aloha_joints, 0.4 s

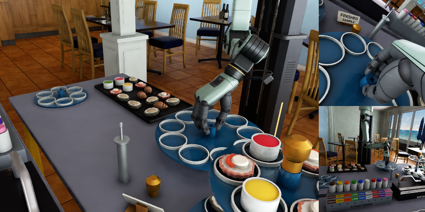R joints -65 3 102 -33 -87 60, 373 383 104, 0 0 -100, 100 1 0, 20, tips 20 36 148, 31 75 150, 8 74 150, -14 51 67. Torso joints 791. Base. Camera 741 1036 517, -27 -86 -43, -96 29 1
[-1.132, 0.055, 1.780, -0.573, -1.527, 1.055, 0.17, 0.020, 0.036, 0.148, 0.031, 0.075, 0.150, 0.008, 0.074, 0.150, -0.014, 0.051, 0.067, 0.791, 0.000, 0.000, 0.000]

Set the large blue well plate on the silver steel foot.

[-1.133, 0.051, 1.765, -0.574, -1.510, 1.068, 0.04, 0.023, 0.065, 0.137, 0.028, 0.058, 0.144, 0.007, 0.060, 0.144, -0.014, 0.051, 0.067, 0.792, 0.000, 0.000, 0.000]
